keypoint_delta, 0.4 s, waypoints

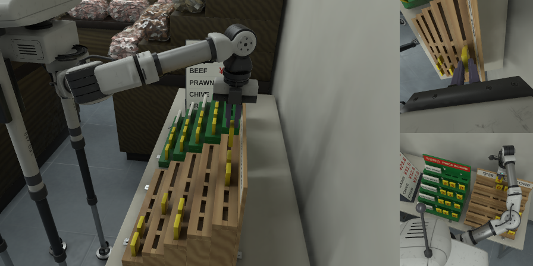R 102 424 722, 1 100 -1, 99 -1 -11, 11. Base. Camera 783, 2 54 84, 100 -3 0

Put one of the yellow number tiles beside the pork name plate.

R517500647512500502490500504
